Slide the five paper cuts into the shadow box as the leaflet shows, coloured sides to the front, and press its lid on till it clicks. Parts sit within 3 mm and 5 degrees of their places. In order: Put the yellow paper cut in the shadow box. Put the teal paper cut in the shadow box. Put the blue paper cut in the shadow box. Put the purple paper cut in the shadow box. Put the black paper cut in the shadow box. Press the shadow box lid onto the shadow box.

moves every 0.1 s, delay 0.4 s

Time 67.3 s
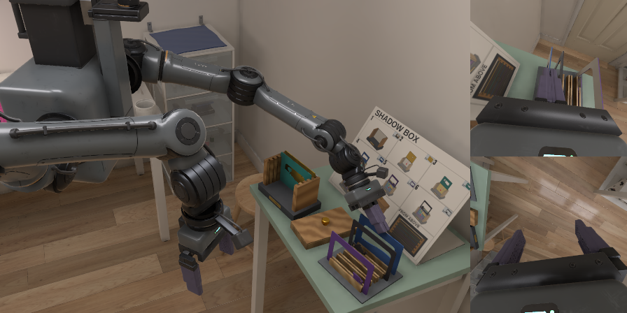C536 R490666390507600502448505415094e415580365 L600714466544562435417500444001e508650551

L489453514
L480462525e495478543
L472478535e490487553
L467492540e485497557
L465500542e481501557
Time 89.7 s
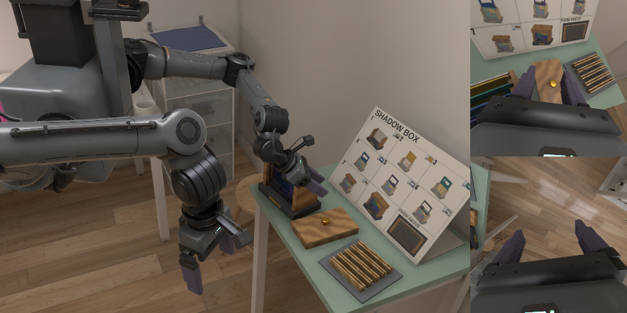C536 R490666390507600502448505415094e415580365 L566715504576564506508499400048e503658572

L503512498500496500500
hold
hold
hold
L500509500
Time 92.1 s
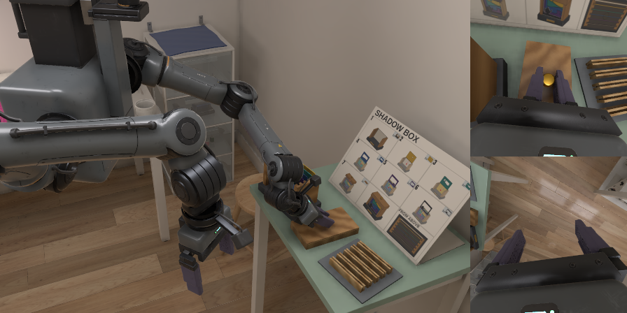C536 R490666390507600502448505415094e415580365 L571739499573564524531500405023e503667555

L500472496e484536494
L500479500e477544494
L500481503e481533493
L500479504501501499500e485524493
L497473506501506499500e484523500
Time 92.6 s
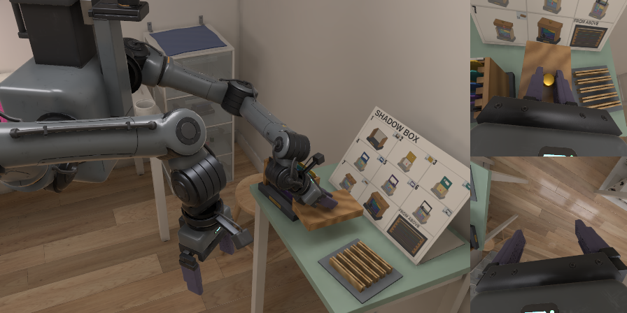C536 R490665390507600502448505415094e415580365 L571717499573565523531499405023e500673554

L494471510500511500500e482522510
L492479514500515500500e488513526
L492490515500517499500e495499544
L491496515500517499500e500487558
L490500515500518500500e498478564
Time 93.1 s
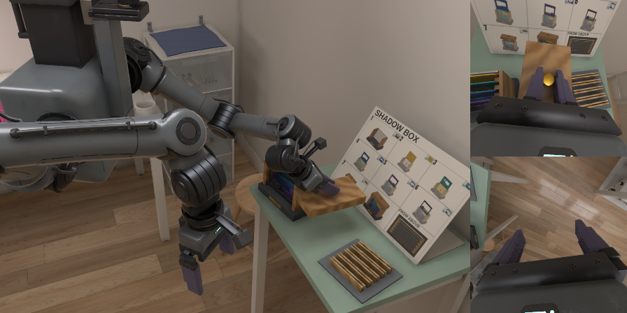C536 R490665390507600502448505415094e415580365 L571706500574565521527500404023e492685552

L490501515500519501500
L490502515500518501500
L489501514499518501500
L488502514499519500500
L489501515499518500500
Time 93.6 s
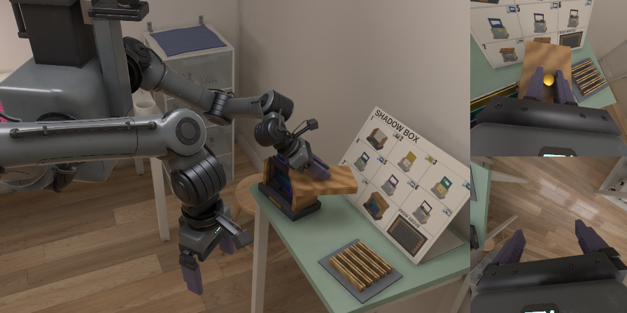C536 R490666390507600502448505415094e415580365 L565700508577564495493501400023e487681583

L489501515500518500500
L489501515500518500500
L489501515499518500500
L488501515499518501500
L488501516500518501500
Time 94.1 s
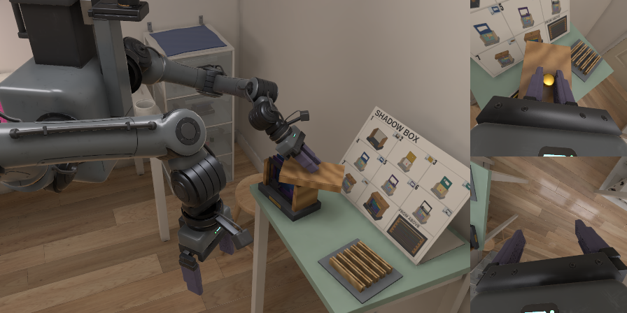C536 R490666390507600502448505415094e415580365 L559701516570564469460500408023e476673606

L488500516500518500500
L488501516500518500500
L489501515500516500500
L490500514500515500500
L492500511500512500500
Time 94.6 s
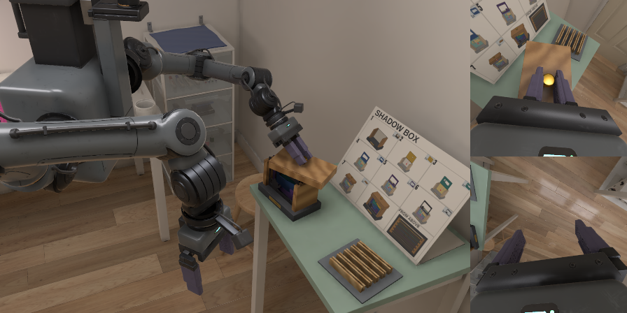C536 R490666390507600502448505415094e415580365 L553701524557565449434500425023e467666617

L494500507500508500500
L497500504500504500500
L499500501
hold
hold
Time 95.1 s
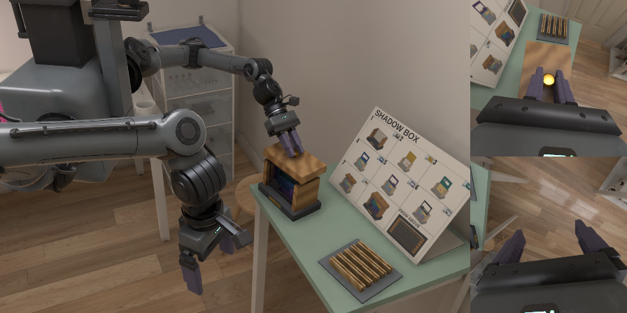C536 R490666390507600502448505415094e415580365 L547701532539564434414500449023e461659624

L500500500
L500501500
L500505500
L500510500
L500511500
L500509500
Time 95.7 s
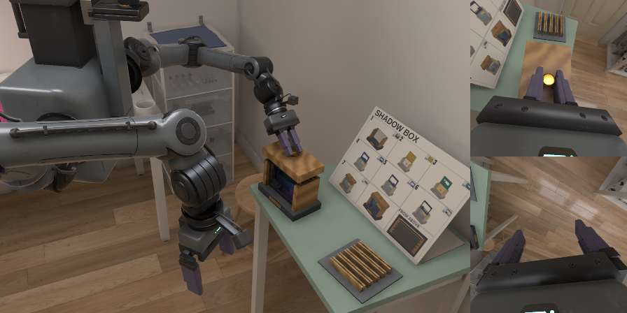C536 R490666390507600502448505415094e415580365 L546702532538564433413500451023e461659624

L501508501
L501506501
L500505500
L500504500
hold
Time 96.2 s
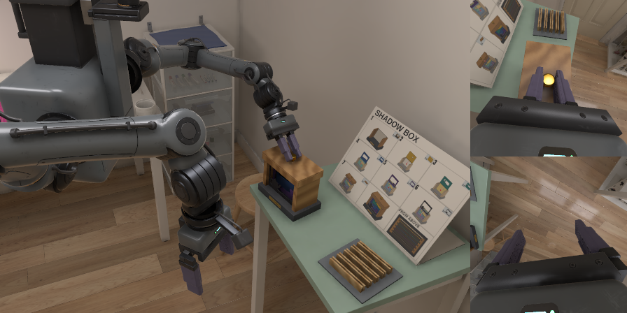C536 R490666390507600502448505415094e415580365 L546707532538564433413500451023e461661624

L500502500500500500500
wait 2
L500505500
L500509500
L500513500
L500516500
L500516500
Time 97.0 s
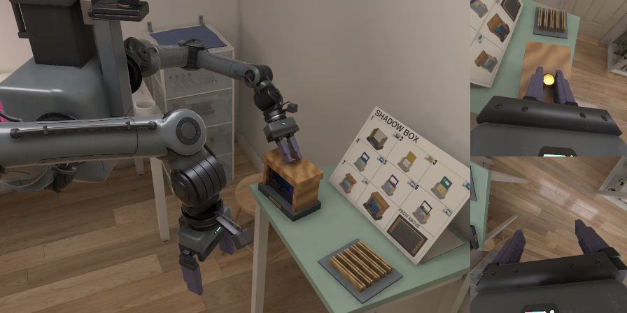C536 R490666390507600502448505415094e415580365 L546708532538564433413500451023e460661624

L500518500
hold
hold
L500513500
L500507500
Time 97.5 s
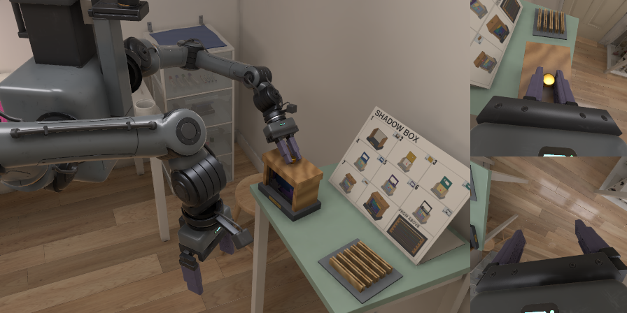C536 R490666390507600502448505415094e415580365 L546709532538562431412500452023e459661624

L500503500
L500499500
L500498500
hold
hold
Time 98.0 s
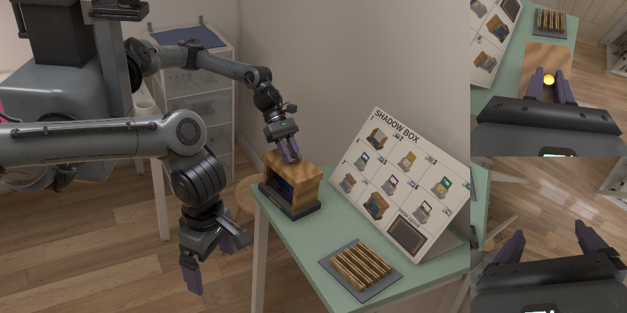C536 R490666390507600502448505415094e415580365 L546709532538563432413500451023e460661624

L500498500500500500525
hold
hold
hold
L500501501
hold
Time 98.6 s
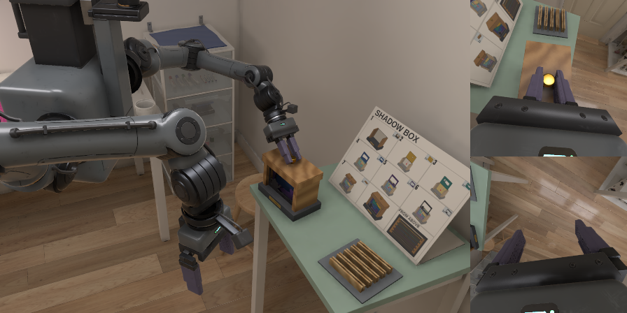C536 R490665390507600502448505415094e415580365 L546709532537564433413500451023e460661624

L500494501
L499482502
L497470505
L495464510
L493464513
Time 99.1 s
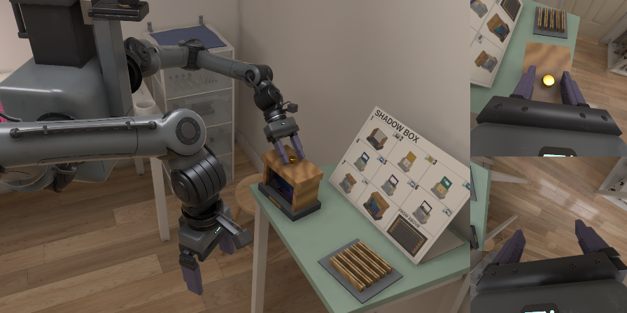C536 R490666390507600502448505415094e415580365 L546707532537564433413500451048e460661624

L493468513
L494474510
L496481507
L497489504
L499495502
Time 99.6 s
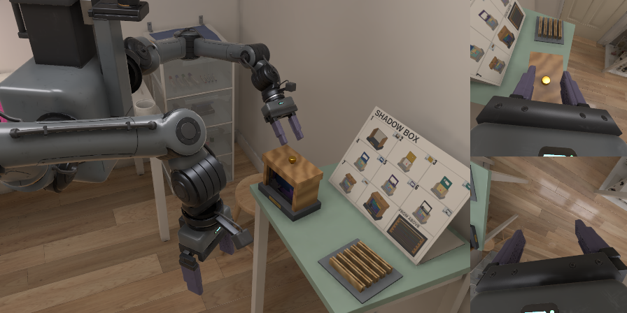C536 R490666390507600502448505415094e415580365 L543689538538564433413500451048e457651628

hold
hold
hold
hold
hold
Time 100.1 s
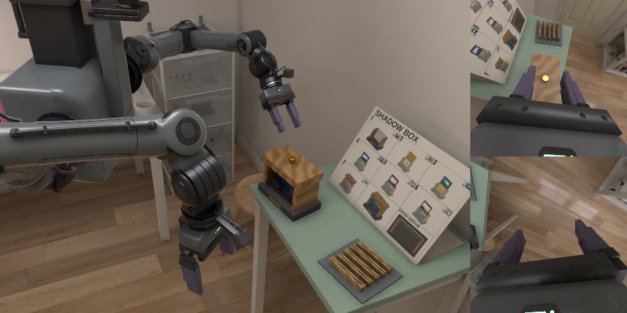C536 R490666390507600502448505415094e415580365 L542683540537564433413500451048e456648629

hold
hold
hold
hold
hold
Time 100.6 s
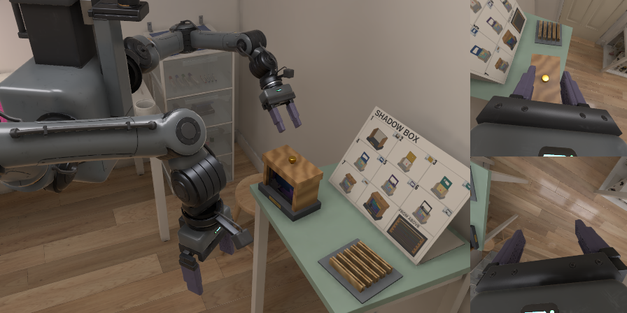C536 R490666390507600502448505415094e415580365 L542683540537564433413500451048e456648629

hold
hold
hold
hold
hold
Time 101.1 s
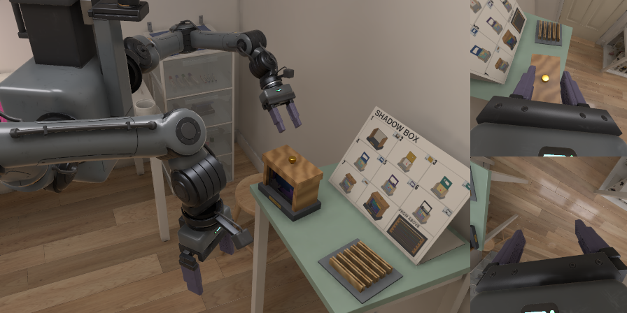C536 R490666390507600502448505415094e415580365 L542683540537564433413500451048e456648629

done
